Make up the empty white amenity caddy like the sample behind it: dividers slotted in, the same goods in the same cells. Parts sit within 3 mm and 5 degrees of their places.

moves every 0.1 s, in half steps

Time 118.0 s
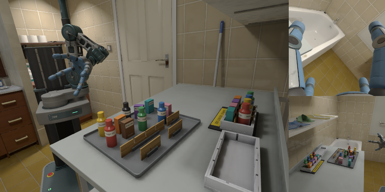C517 R411523420471527408406508532160t500407658i593500658m500593658r407500658e391469504

Rt500501500i503500499m500499500r501500500
Rt500508501i516500492
Rt500529507i517500491m500482506r518500506
Rt500533506i516500490m500482505r518500505
Rt500533503i514500490m500482505r518500505
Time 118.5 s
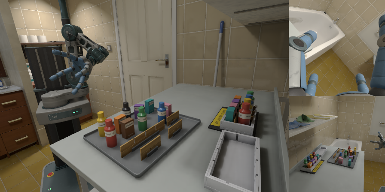C517 R411523420471527408406508532122t500437664i611500648m500578662r422500662e391469504

Rt500533498i514500489m500481503r519500503
Rt500529496i513500489m500481502r519500502
Rt500522494i509500492m500481501r519500501
Rm500481500r519500500
Rm500481499r519500499
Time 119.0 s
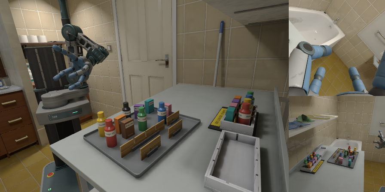C517 R412523420471527408406508532059t500473658i625500637m500551665r449500665e391469504

Rm500482498r518500498
Rm500487498r518500497
Rm500490497r518500496
Rm500493497r518500495
R500496500m500494497r517500494
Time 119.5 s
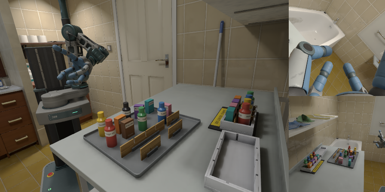C517 R412523420471527408406508532040t500473657i625500637m500533661r476500660e391469504

R500482500m500494497r517500493e500482500
R500466500m500494497r516500492e502464499
R499454498r516500492e500454500
R499446498r515500491e494456501
R500448500r514500490e494458501
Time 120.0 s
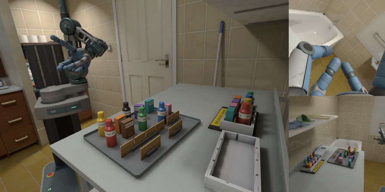C517 R412512420471527408406508532034t500473657i625500637m500526658r500500648e390461504

R498456501r514500489e498458501
R500460500r513500489e502458499
R500458500r512500488e502458499
R500462500r512500487e502458499
R500472500r509500489e509460499
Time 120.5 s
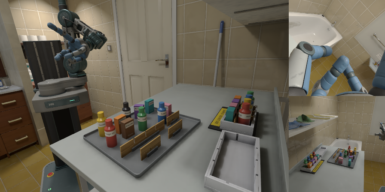C517 R412502420471527408406508532034t500473657i625500637m500526658r519500631e390450504

Rr506500491e509476499
Rr503500493
Rr502500494
Rr501500494
Rr501500494
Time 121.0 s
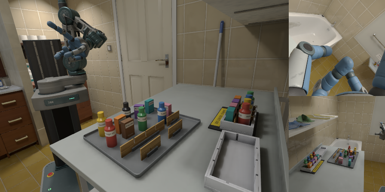C517 R412501420471527408406508532034t500473657i625500637m500526658r524500620e391447504

Rr501500494 B500500501
Rr501500494 B500500510
Rr501500494 B500500525
Rr500500494 B500500543
Rr500500494 B500500556
